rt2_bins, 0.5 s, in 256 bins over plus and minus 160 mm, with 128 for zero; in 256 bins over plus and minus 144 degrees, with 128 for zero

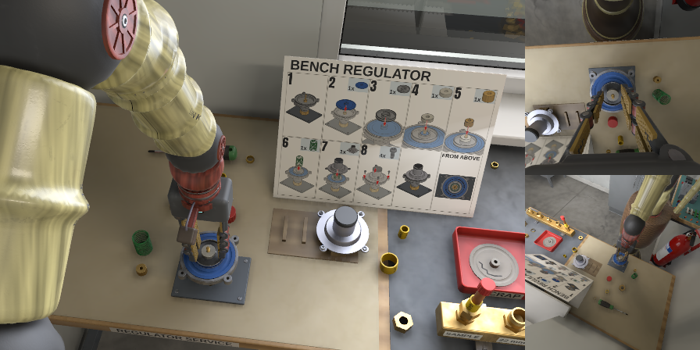R 443 -55 118, 0 0 -100, 6 100 0, 36. Camera -37 -179 950, 61 4 -79, 7 -100 1

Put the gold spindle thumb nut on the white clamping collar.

0 128 145 152 128 128 128 197
